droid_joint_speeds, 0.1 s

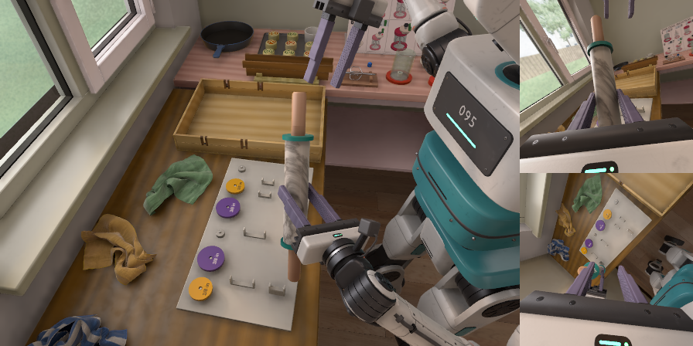R joints 154 52 -109 117 -53 81 142, 374 -157 417, 34 24 -91, -91 -15 -38, 56. L joints 20 24 -18 114 91 -59 120, 456 -8 249, 23 -97 -11, -95 -20 -25, 50. Torso joints 389. Base. Camera 582 450 808, -8 -68 -73, -99 14 -3

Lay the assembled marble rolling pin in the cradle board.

[-0.02, 0.02, 0.01, 0.00, -0.01, 0.02, -0.02, 0.56, 0.43, 0.06, -0.37, -0.11, -0.36, -0.29, 0.16, 0.72, 0.000, 0.000, 0.000, 0.00]
